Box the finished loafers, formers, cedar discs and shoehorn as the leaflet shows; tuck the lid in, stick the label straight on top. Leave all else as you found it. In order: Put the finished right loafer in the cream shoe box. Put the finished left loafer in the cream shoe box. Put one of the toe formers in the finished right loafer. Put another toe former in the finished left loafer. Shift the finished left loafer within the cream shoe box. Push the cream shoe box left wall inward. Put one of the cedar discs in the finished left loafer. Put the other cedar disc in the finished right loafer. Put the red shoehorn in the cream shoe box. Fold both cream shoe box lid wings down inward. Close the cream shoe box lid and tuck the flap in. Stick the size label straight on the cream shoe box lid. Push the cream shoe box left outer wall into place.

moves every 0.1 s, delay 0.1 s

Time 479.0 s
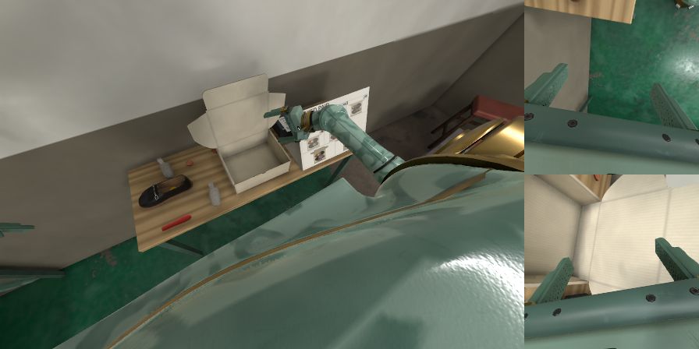C560 R508620373422554531446416511110e590596293 L359616261493598520536521409110e372551179 E470560

R508465523540459472500
R517463524539460472500e507460539
R526462524536462473500e510456533
R532461524533464473500e510457526
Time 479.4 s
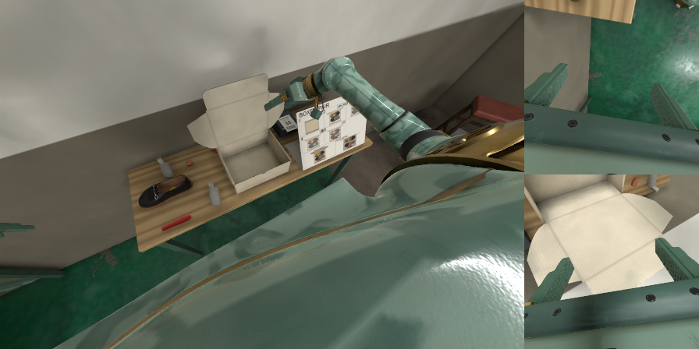C560 R513604384434571524437464431110e593581313 L360616261493598520536521409110e373551179 E470560

R538459523530465473500e510458520
R541460519526468474500e511460513
R544460517523470476500e511463508
R545462514519473477500e511466504
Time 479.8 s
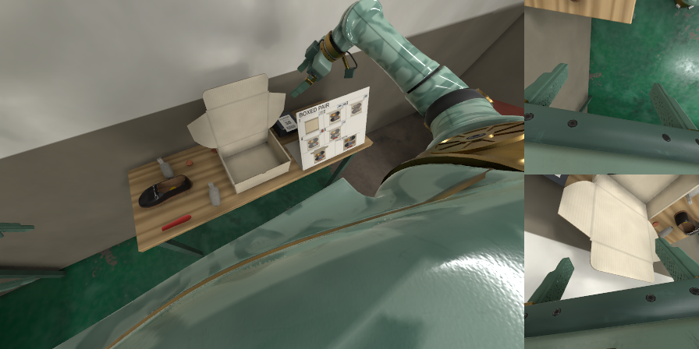C560 R530586393453583528479520404110e597562322 L359616261493598520536521409110e373551179 E470560

R544465509516476479500e512468500
R542467506513479481500e512472497
R538471504510482483500e510479495
R533475502508485486500e508481496
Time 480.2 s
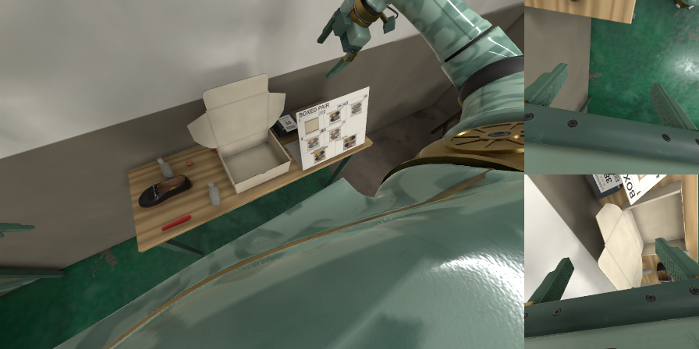C560 R549571397469589534523541412110e603548322 L359616261493598520536521409110e372551180 E470560

R527481501506488489500e508485494
R522486500504491491500
R515490499502494494500
R507495499
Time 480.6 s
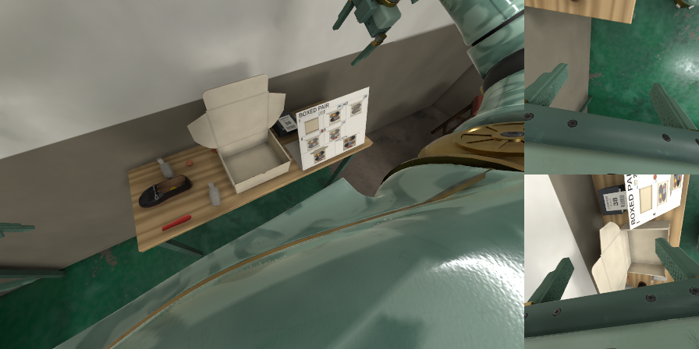C560 R561564398478591536544542421110e606542320 L359617261493598520536521409110e372551180 E470560

R502498500
hold
hold
hold
B501499500
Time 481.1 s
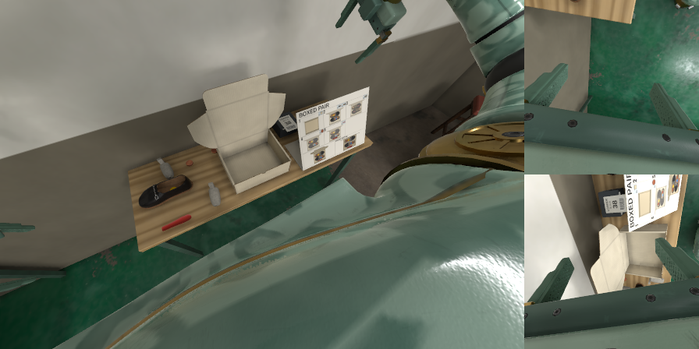C560 R562563397478591536546542422110e606541319 L359617261493598520536521409110e372551180 E470560

B504495499
B509491498
R501502502500500500500 B513487498
B516482497
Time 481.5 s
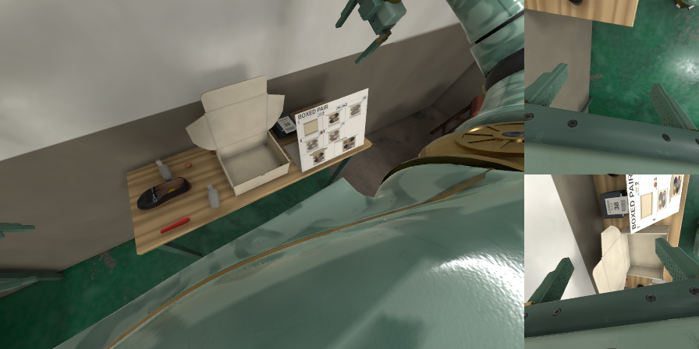C560 R562562398478591536546542422110e606541319 L359616262493598520536521409110e372551179 E470560

R501500501 B519478496
B522475495
B524473495
B527471495
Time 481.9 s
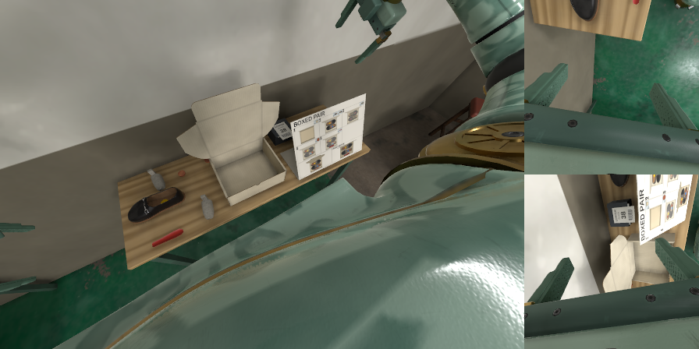C560 R562563397478591536546542422110e605541318 L359616261493598520536521409110e372551178 E470560

B529469494
B530467494
B530466494
B531466494
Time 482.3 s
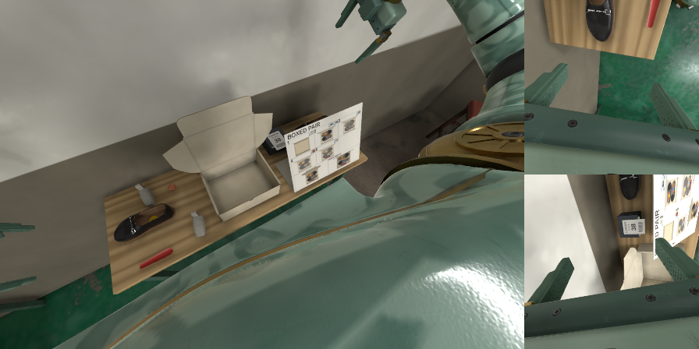C560 R562563397478591536546542422110e605541317 L360617261493598520536521409110e372551177 E470560

B530467494
B529467494
L500500499 B528469495
B526472495
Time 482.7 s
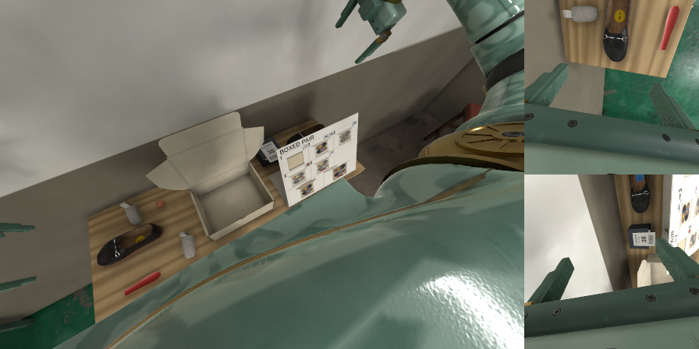C560 R562563397478591536546542422110e605541317 L360617261493598520536521409110e372551177 E470560

B523474495
B521477496
B518481497
B513485497
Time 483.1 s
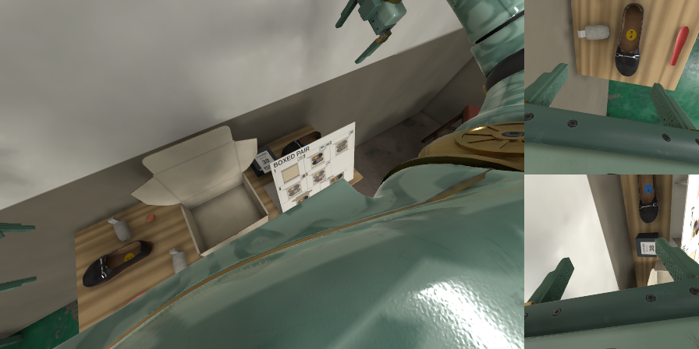C560 R562563397478591536546542422110e605541318 L359616261492598520536521409110e372551178 E470560

B510489498
B506493499
hold
hold
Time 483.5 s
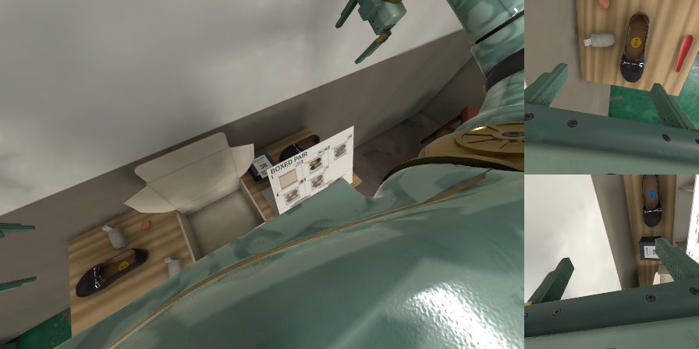C560 R562563397478591536546542422110e606541319 L360617261493598519536521409110e372551179 E470560

hold
R500501499 L500501500
R500506501e500506500 L500506501e500505500
R500511501e499512501 L500511500e499511500
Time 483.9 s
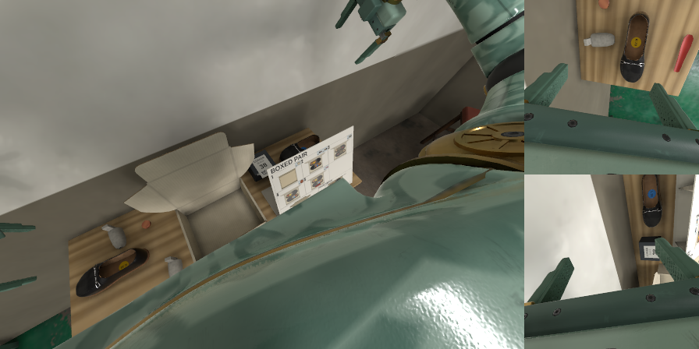C560 R562563397478591536546542422110e606541319 L360617261493598520536521409110e373551180 E470560

R500516500e500517501 L500516499e499515500
R500520499e501520500 L500520499e499518500
R500524499e502520499 L500524500e499521501
R500528500e502521498 L501528500e499524502
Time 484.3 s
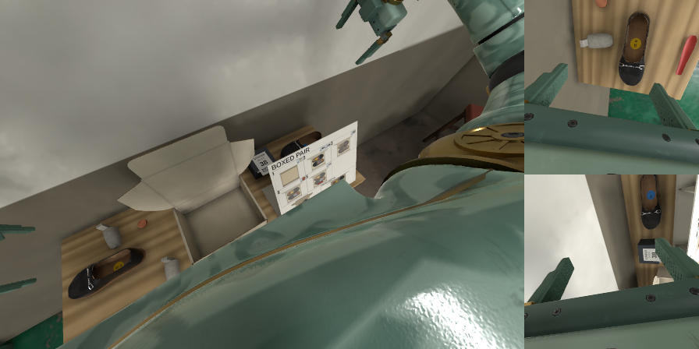C560 R562563396478591536546542422110e607539318 L360617260493598520536521409110e373549179 E470560

R500525501e501521500 L500525500e499522501
R500523500e501520500 L500522500e499520501
R500521499e501519500 L500521500e499519501
R501519499e501518500 L501519500e499517501
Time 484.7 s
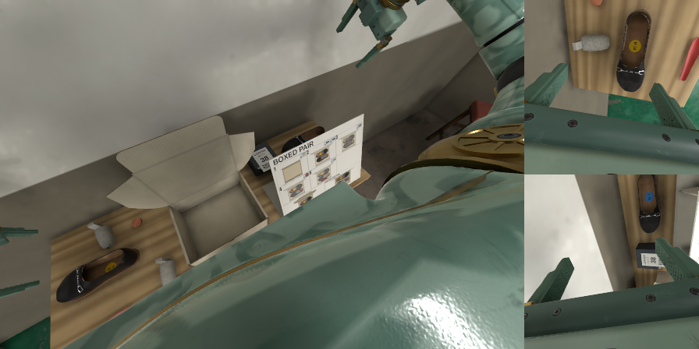C560 R563565395478591536546542422110e609539317 L361619259493598520536521409110e373549178 E470560

R501518500e500516500 L501518500e499516501
R500516500e500514501 L500516499e499514501
R500516500e500513501 L500516499e498514501
R500518500e501516500 L500518500e498516501
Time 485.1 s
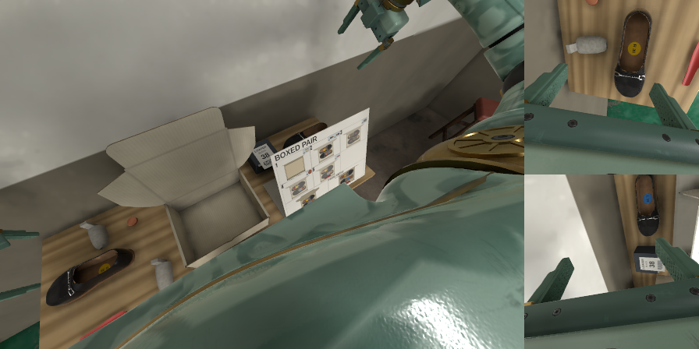C560 R564565394478591536546542422110e610539315 L362619258493598520536521409110e373548177 E470560

R500521500e501518500 L500522500e498518502
R500521499e501517500 L500521500e498518501
R500521499e501516499 L500520500e498518501
R501521499e501516499 L500521499e498518501
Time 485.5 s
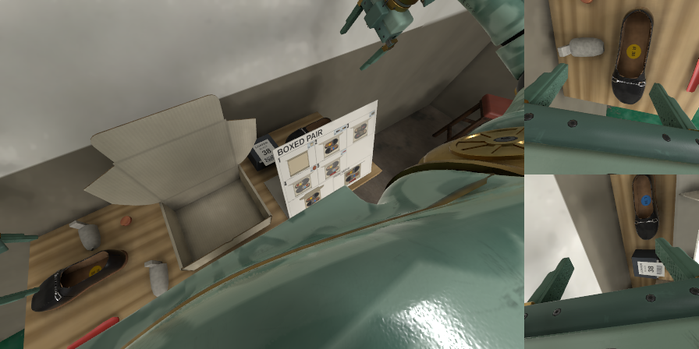C560 R565565392478591536546542422110e612536313 L363618256493598520536521409110e374546175 E470560

R501521500e501516500 L500522499e498517501
R500519500e501515499 L500520500e498516502
R500517499e501514500 L500516500e498514501
R501512499e501512500 L500512500e498510501
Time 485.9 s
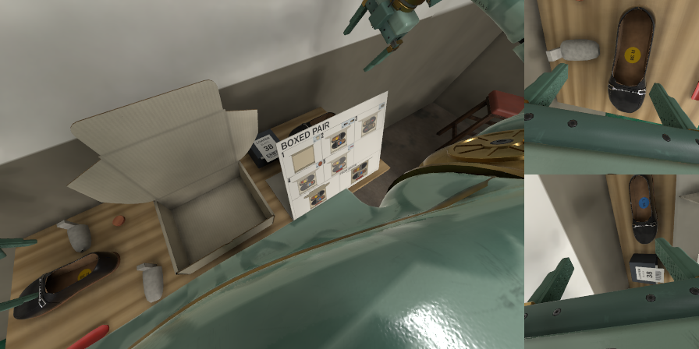C560 R566564389478591536546542422110e614533310 L364618253493598520536521409110e375544172 E470560

R501506499e500506500 L501507500e499506501
L500501500
hold
hold
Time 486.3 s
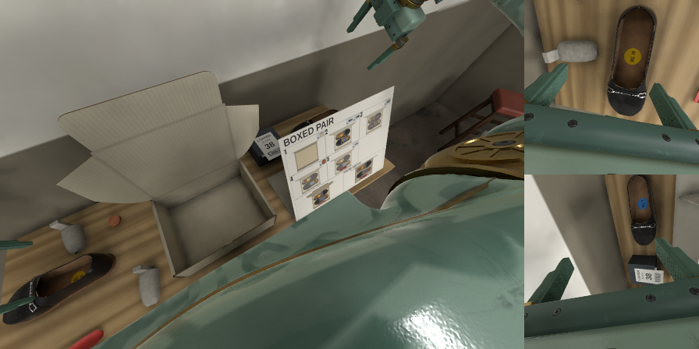C560 R567562388478591536546542422110e615532308 L365616252492598520536521409110e375543171 E470560

hold
R500500500
E506499
E527494
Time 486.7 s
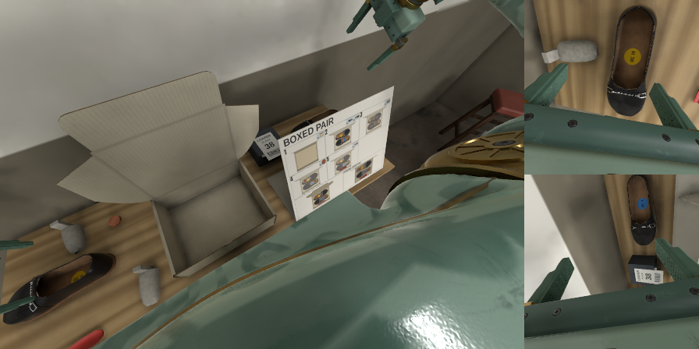C560 R567562388478591536546542422110e615532308 L365616252493598520536521409110e375543172 E470560

E558487
E586481
E599479
L500500499 E590481
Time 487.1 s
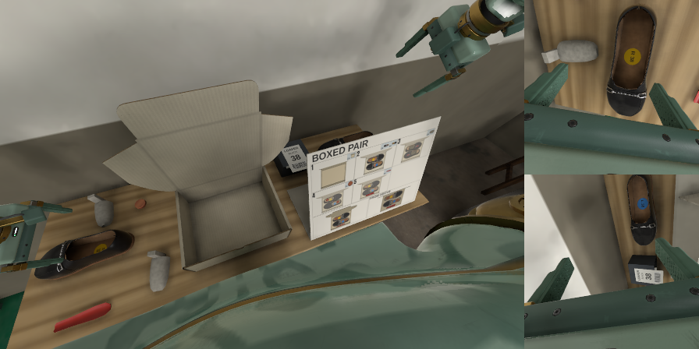C557 R604563364488591541524542413110e630533275 L374617284498598521511521403110e363544204 E485557

E561487
hold
hold
hold
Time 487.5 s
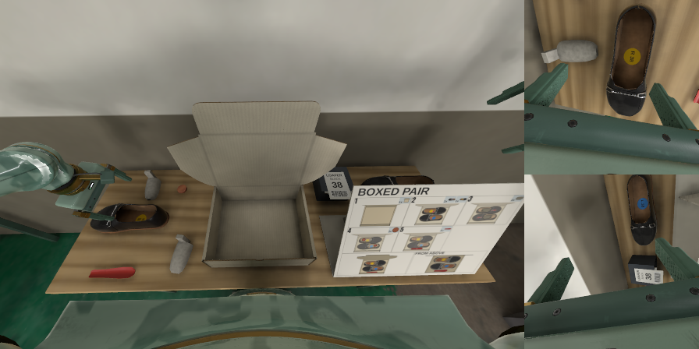C553 R635564331499591542501542409110e637534239 L392618314503598521486521403110e360544239 E500553

hold
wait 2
R497515501495499498460 L499507501500499500460
R495531502489498496460 L499515501500498500460
R493544505484498494460 L498518502500497500460
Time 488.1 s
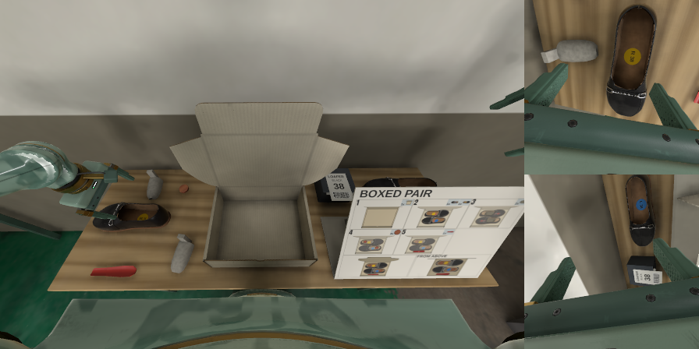C553 R635567331500592539501539408089e636537240 L392619315503598521486521403099e360546241 E500553

R491550505481497492460 L498519502500497500460
R490552504480497492478 L498519502500498500469
R490552504480497492500 L498521503500498500500
R491551505480497493500 L500526504
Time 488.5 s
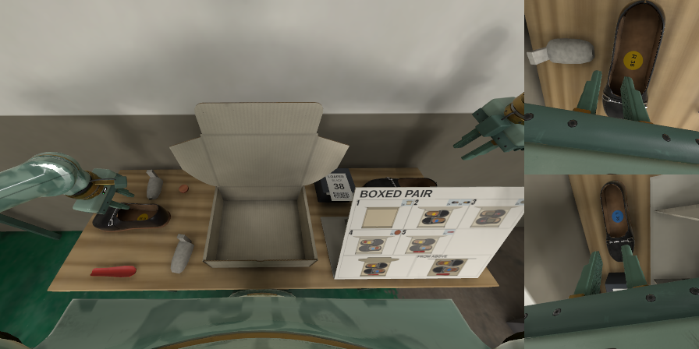C553 R632588332509599513508513401027e632552255 L391628316503598521489521403028e361551242 E500553

R492548504481497494500 L501530506
R493539503485497494500 L500526506
R495527502490498496500 L500518503500500501472
R497513500495499498500 L500509501
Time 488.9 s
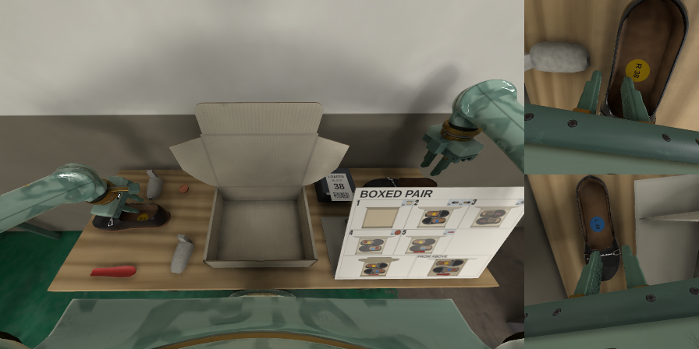C553 R628609334518597486512484402027e622562269 L391640318503598520490520403028e364560244 E500553

L500504499500500500500
hold
R499500500
hold
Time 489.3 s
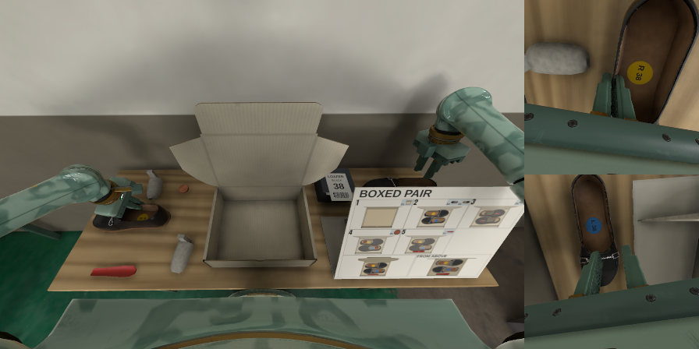C553 R627612335519596482512479403027e620563272 L391641319502598519491520402004e364562245 E500553

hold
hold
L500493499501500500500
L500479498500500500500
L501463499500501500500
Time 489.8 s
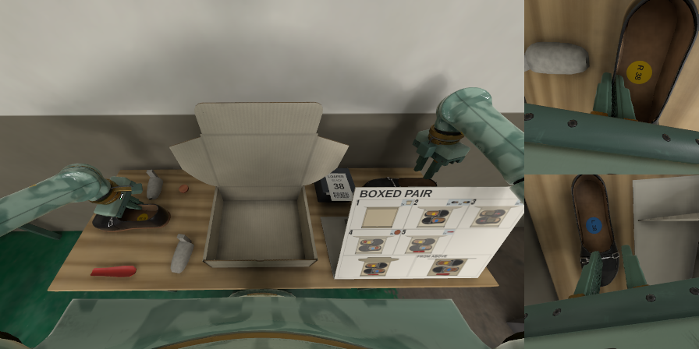C553 R627612335520596482512479403027e620563272 L391640318502598519490519402003e364561245 E500553

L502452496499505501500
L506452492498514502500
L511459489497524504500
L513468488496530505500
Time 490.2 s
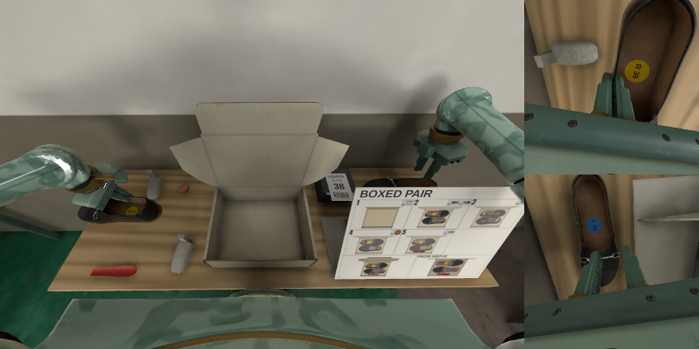C553 R627612335520596482512479403027e620563272 L393622317502598518480518404003e361551243 E500553

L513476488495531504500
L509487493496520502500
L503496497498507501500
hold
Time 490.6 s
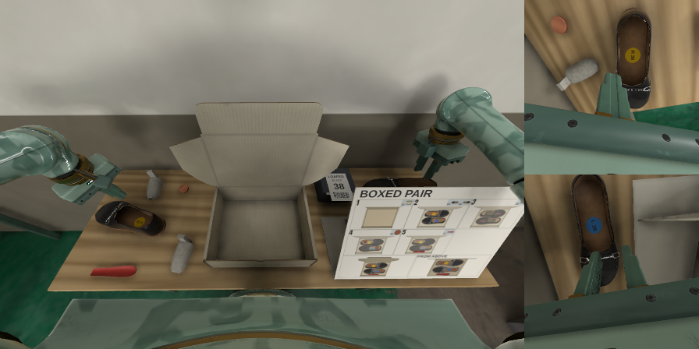C553 R627612335520596482512479403027e620563272 L397612313503599512444511418000e361548243 E500553

L500500500500500500528
L498507500501497499500
L494517500502494498500
L490527499503490496500
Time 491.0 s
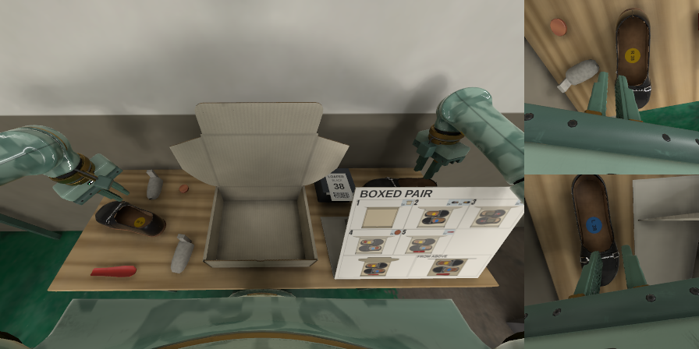C553 R627612335520596482512479403027e620563272 L397613313503599512444512418027e361548243 E500553

L488534499504488495500
L489535501504489496500
L492534502503491497500
L497532503502495498500
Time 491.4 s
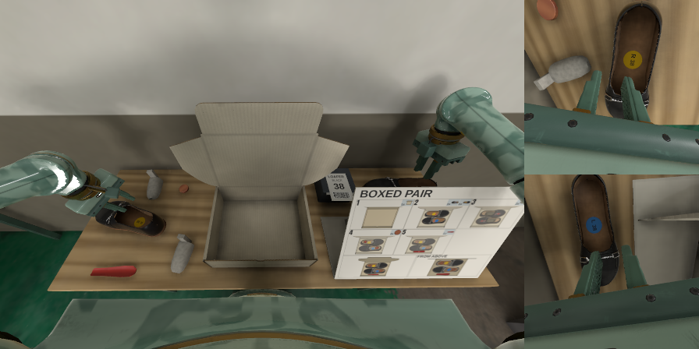C553 R627612335520596482512480403027e620563272 L393627313507598517459518410028e361549241 E500553

L501530505
L502523504
L502516503
L501509502
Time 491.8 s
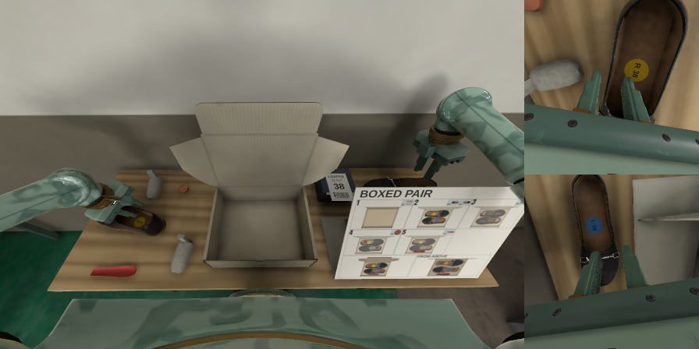C553 R627612335520596482512479403027e620563272 L392640314508598519464520409028e363557242 E500553

L500503500
hold
L500500500500500500472
hold
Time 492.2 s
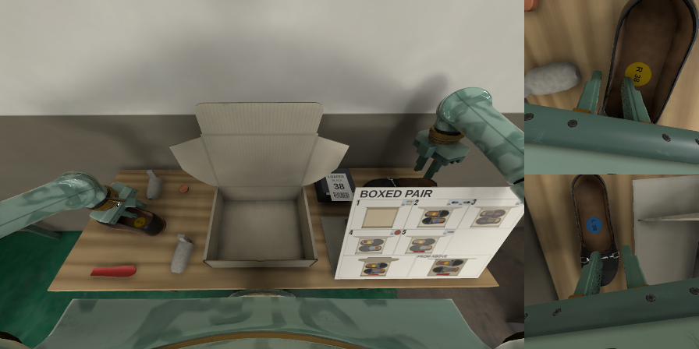C553 R627612335520596482512480403027e620563272 L392643315507598519464520409028e363559243 E500553

hold
hold
L500502500
hold
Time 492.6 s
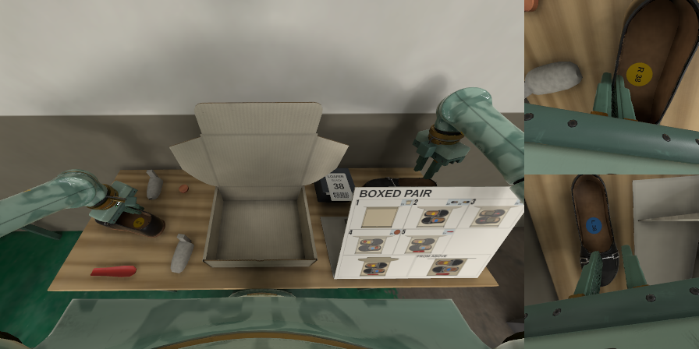C553 R627612335519596482512480403027e620563272 L392642315507598518463519409004e363559244 E500553

hold
L500490499501500499500
L500477498500500500500
L499462497499501501500
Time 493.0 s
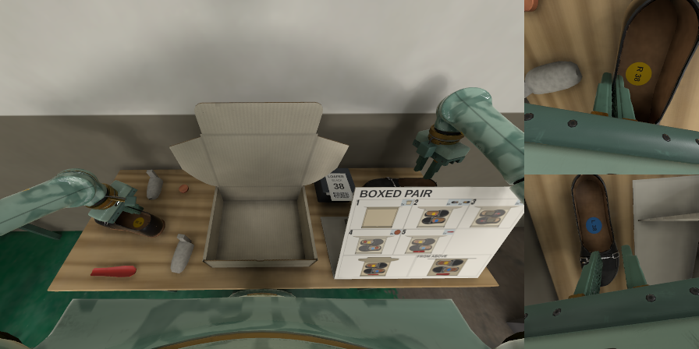C553 R627612335520596482512479403027e620563272 L393640314507598518463519409003e363558243 E500553

L499450494498505501500
L499451488496515502500
L498456482494525503500
L498463479492530503500
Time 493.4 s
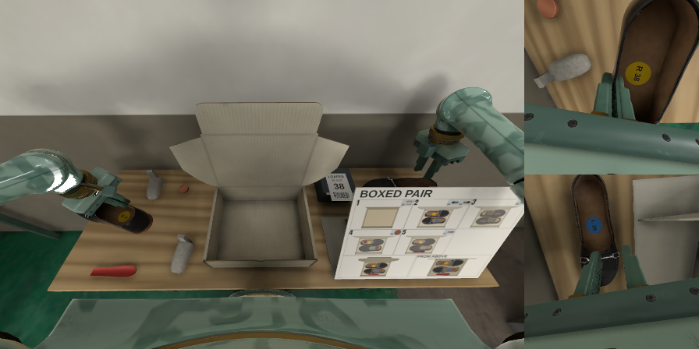C553 R627612335520596482512479403027e620563272 L392622312507599514454516413003e360546240 E500553

L499468478491532502500
L499471477491533501500
L499471478492533499500
L499471478493533497500
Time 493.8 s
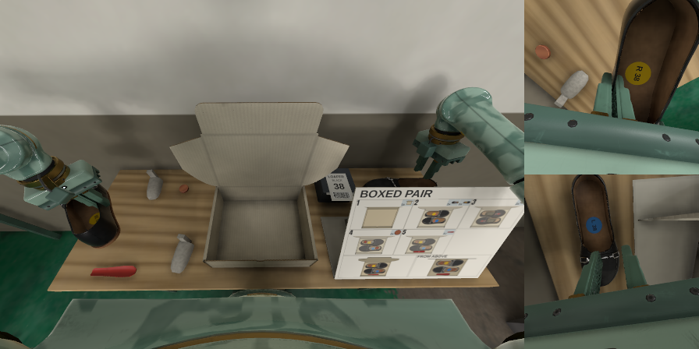C553 R627612335520596482512479403027e620563272 L392607302508600499418506443003e360537238 E500553

L500473478494533496500
L502475478495533495500
L502476479497533494500
L503477480500533492500
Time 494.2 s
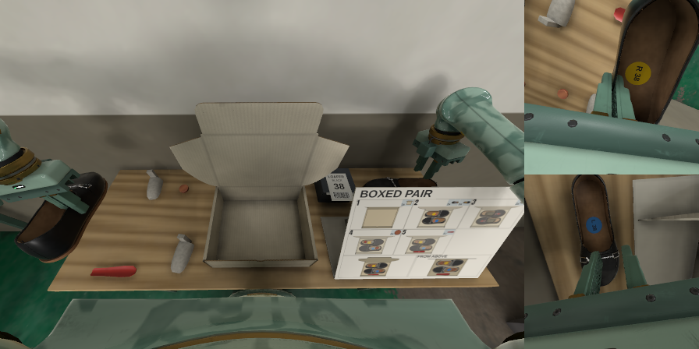C553 R627612335520596482512479403027e620563272 L392596293512598485401510489003e360529234 E500553

L505479480501533490500
L506482481503532490500e503487484
L509484483506531489500
L517488487507531490500
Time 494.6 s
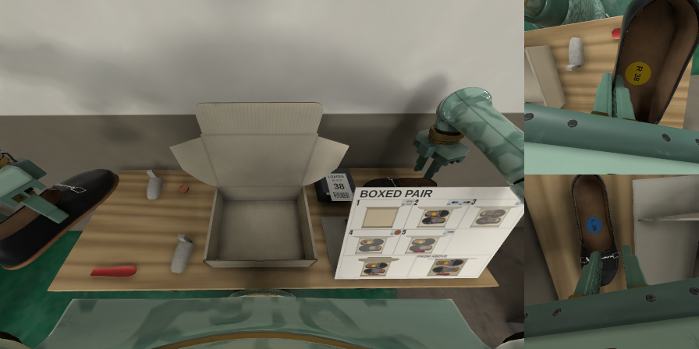C553 R627612335520596482512479403027e620563272 L394587285517596480411524538003e361522228 E500553

L526494491508530491500
L538501497508529493500
L545506504508526496500
L549510508507521498500
